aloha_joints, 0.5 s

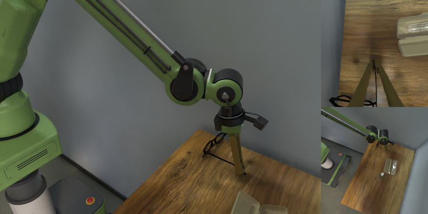R joints 70 39 129 -1 74 7, 324 -790 29, 7 -27 -96, -98 -22 -1, 2. Torso joints 173. Camera -225 -912 551, 68 51 -53, 60 -80 0
[1.226, 0.673, 2.259, -0.009, 1.288, 0.128, 0.02, 0.173]

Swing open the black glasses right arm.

[1.231, 0.669, 2.263, -0.065, 1.303, 0.312, 0.00, 0.173]
